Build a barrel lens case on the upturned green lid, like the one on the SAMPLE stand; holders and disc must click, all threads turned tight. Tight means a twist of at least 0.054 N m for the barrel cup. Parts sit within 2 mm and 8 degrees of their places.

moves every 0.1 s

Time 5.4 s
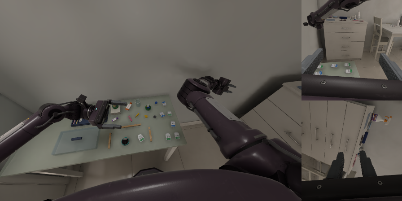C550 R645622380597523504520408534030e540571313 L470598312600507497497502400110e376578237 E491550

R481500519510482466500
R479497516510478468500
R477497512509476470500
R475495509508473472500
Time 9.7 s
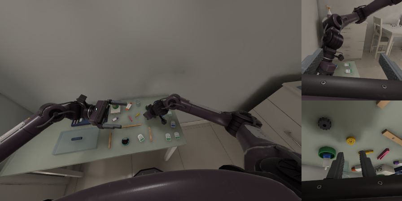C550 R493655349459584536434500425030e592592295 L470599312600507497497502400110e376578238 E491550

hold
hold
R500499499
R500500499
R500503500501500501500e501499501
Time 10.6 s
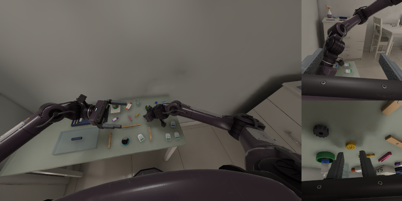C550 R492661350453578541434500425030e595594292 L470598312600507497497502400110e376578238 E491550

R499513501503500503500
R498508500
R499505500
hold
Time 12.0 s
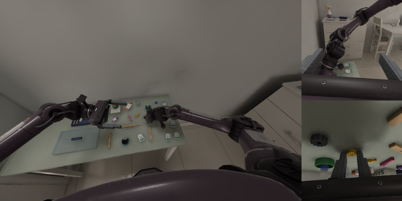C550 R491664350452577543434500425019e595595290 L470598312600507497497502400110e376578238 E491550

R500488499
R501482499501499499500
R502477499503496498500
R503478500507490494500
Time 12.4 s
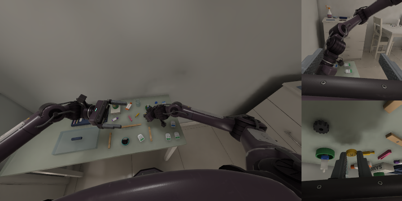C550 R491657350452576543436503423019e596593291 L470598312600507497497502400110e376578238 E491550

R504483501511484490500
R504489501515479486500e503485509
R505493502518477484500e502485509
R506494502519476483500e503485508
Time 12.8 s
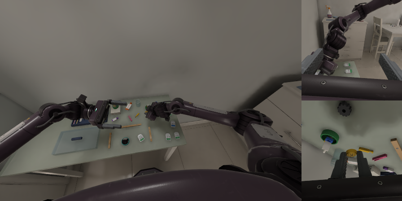C550 R493652351454576546464531412019e598587294 L470598312600507497497502400110e376578238 E491550

R506494501519475482500e503487507
R505494502519475482500
R505495502518475482500
R506495502518475481500
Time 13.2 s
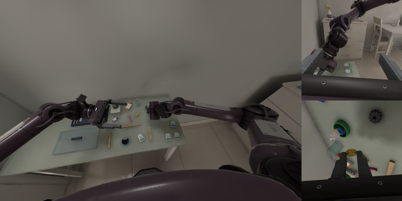C550 R495649352456575550510559420019e599581297 L470598312600507497497502400110e376578238 E491550

R506495501518476480500
R506495501518476480500
R505495502518475480500
R505495502517476480500
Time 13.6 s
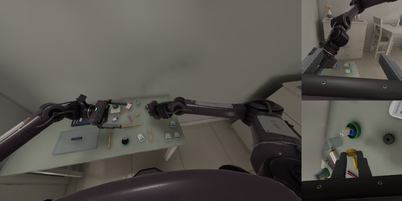C550 R497647353459573554555568451019e600576299 L470598312600507497497502400110e376578238 E491550

R506496502517476480500e499485506
R506496502517476479500
R506496501517476479500
R505497501516476478500
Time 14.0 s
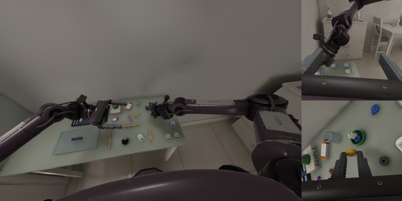C550 R500647354461571558585552493019e600571301 L470599312600507497497502400110e376578238 E491550

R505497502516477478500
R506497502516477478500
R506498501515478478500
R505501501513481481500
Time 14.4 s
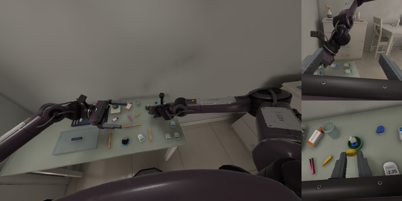C550 R502646355464569562592518533019e600565303 L470599312600507497497502400110e376578238 E491550

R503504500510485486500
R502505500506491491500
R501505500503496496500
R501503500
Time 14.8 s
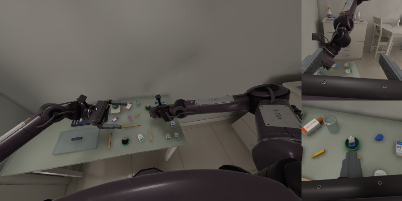C550 R503648356464568564588501548000e598564304 L470599312600507497497502400110e376578238 E491550

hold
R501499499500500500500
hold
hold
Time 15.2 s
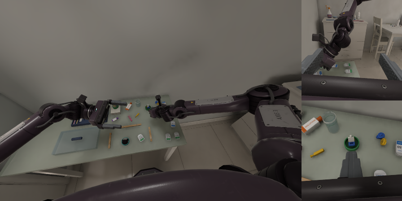C550 R503648356464568564587500549000e598564304 L470599312600507497497502400110e376578238 E491550

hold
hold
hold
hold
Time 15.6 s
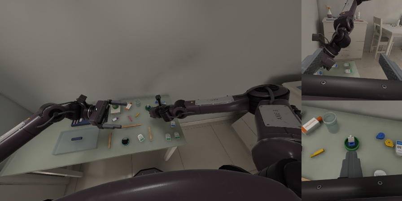C550 R503648356464568564587500549000e598564304 L470599312600507497497502400110e376578238 E491550

R504498504498496497530
R508496510496492494500
R513494519493487490500
R518495525490481486500
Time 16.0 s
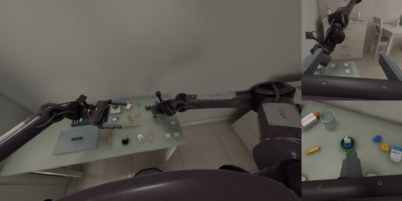C550 R506647361464575555581496558000e599560305 L470599312600507497497502400110e376578238 E491550

R521497529488477485500
R523501530488475486500
R522506529488475488500
R520510526488476491500
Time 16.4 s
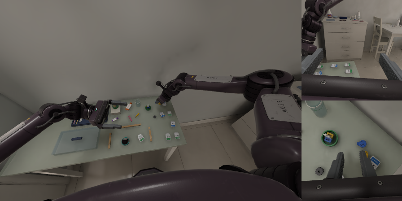C550 R515648374466590528553494585030e591553310 L470599312600507497497502400110e376578238 E491550

R514513519491482494500
R510515512495488496500
R505512505498494498500
R502507501
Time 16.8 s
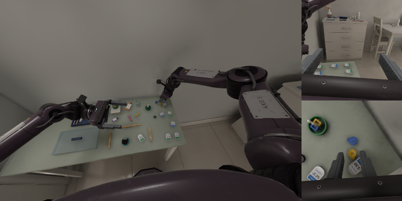C550 R520654380468594512535500594030e579554314 L470599312600507497497502400110e376578237 E491550

R501504498
hold
hold
hold
R500503500
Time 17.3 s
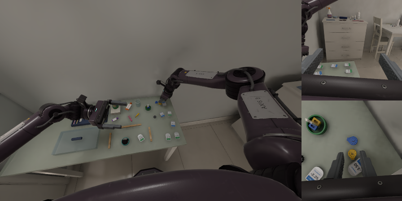C550 R520655380468594512535500594030e579555314 L470599312600507497497502400110e376578237 E491550

R499507500
R499513500
R498517500
R497516500499501500500
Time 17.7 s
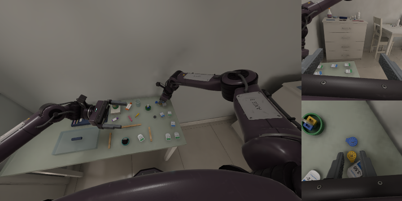C550 R519661381468594512535500594030e576559315 L470599312600507497497502400110e376578238 E491550

R498513499
R499508499
R501504499
hold
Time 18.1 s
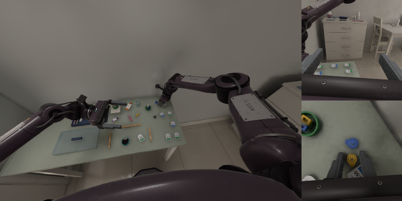C550 R518665381468594511536501593030e574561315 L470599312600507497497502400110e376578237 E491550

R501500499
R500500499501500500470
hold
R501499499
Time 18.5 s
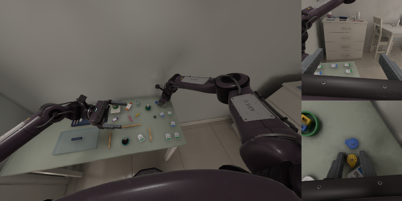C550 R518665381468594512536500593029e574562315 L470599312600507497497502400110e376578237 E491550

hold
hold
hold
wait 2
R500494499
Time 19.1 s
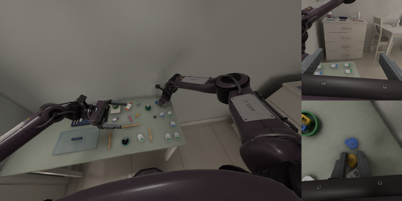C550 R518665381468594512536500593020e574562315 L470599312600507497497502400110e376578237 E491550

R500488498
R501481496
R501475493499503500500
R500474482498510500500
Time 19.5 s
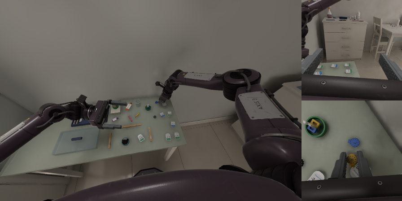C550 R518656379469594513540501592020e578557314 L470599312600507497497502400110e376578237 E491550

R500476471498516499500
R500481459498523498500e525488492
R499485451498528497500
R499491447498530497500
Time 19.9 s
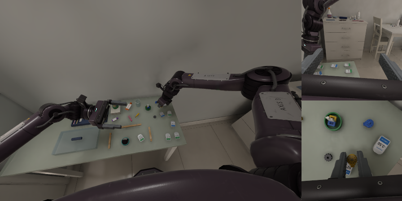C550 R518649361478595520570501571020e590552310 L470598312600507497497502400110e376578238 E491550

R498496447499531498500
R498502446500532499500
R499506447501532500500
R499511449502530501500
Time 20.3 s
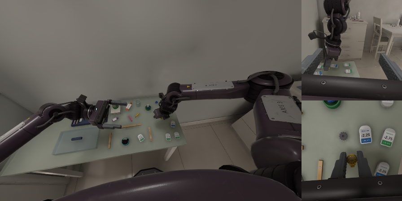C550 R517650338491595529595500531020e593555309 L470599312600507497497502400110e376578238 E491550

R498515454503527501500
R499518465502521501500e480513508
R500518476501514501500e483512505
R500514488501507500500
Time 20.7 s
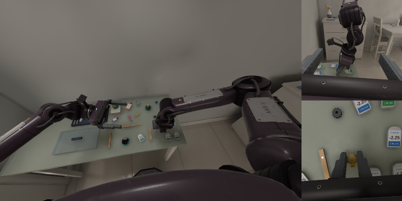C550 R517658324498594533600500504019e586561311 L470599312600507497497502400110e377578238 E491550

R501510495
R502505499500501500500
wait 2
R500499499
hold
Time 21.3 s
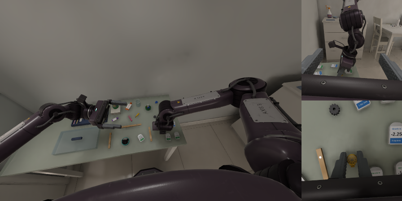C550 R517660324499594533600500503019e585563312 L470598312600507497497502400110e376578238 E491550

hold
R500502500
R500505500
R501508500
R501509500
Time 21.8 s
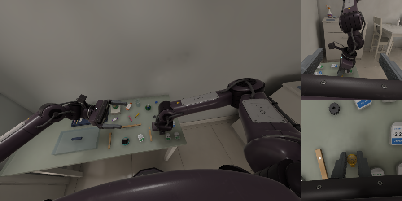C550 R517662324499594533600500503019e585564312 L470598312600507497497502400110e376578238 E491550

R500508500501500500500
R500506499
R500504499
R501503499500500500511
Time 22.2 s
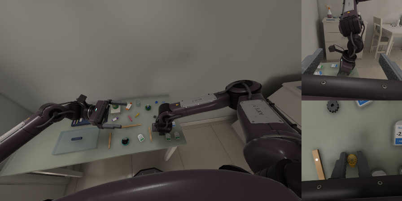C550 R517665324499594534600500503019e584566311 L470598312600507497497502400110e376578238 E491550

hold
hold
hold
hold
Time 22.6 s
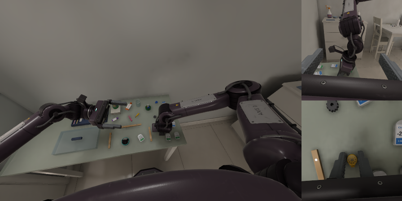C550 R517665324499594534600500503030e584566311 L470598312600507497497502400110e376578238 E491550

hold
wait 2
R500494499
R500489499499500500500
R501485499495500500500
